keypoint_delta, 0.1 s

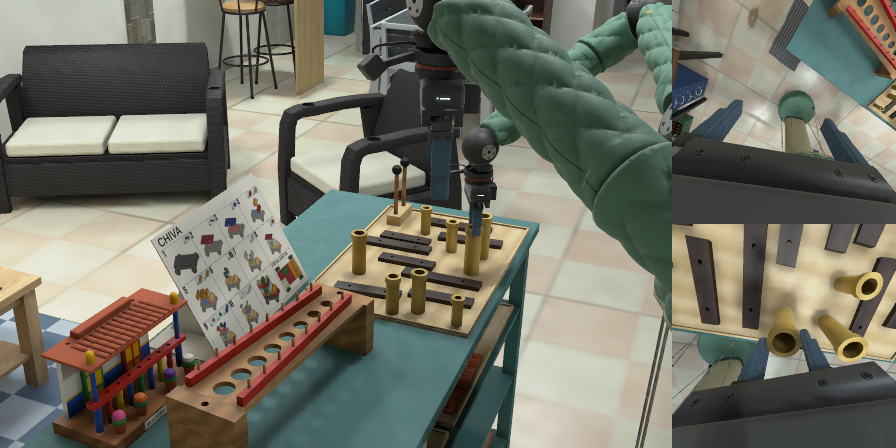R 341 866 1922, 0 100 0, 1 0 100, 44. L 124 367 981, 0 100 0, 7 0 100, 110. Base. Camera 1003, 0 41 91, 100 0 0

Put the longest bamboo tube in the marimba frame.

R500493501500500510500500490 L500500500500500500500500500 B500500500
